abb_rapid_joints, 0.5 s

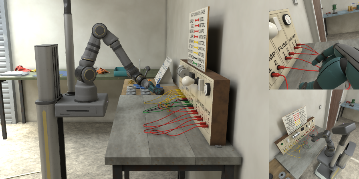R joints -35 14 -28 136 81 -47 35, 482 -97 171, 83 -15 -54, -18 -98 1, 28, tips 12 11 104, 13 67 106, 5 36 62. Torso joints 559. Base. Camera 318 -1593 499, 2 98 -21, 100 -2 0
MoveAbsJ [-35.0,14.2,-28.2,135.8,80.9,-47.3,35.4], vmax, fine, tool0;
g_MoveTo 28.1;
Set_thumb [12.2,11.0,104.3];
Set_index [12.9,67.4,105.7];
Set_middle [5.3,36.1,62.3];
Set_torso [558.7];
Set_base [0.0,0.0,0.0];

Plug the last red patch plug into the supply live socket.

Stop;
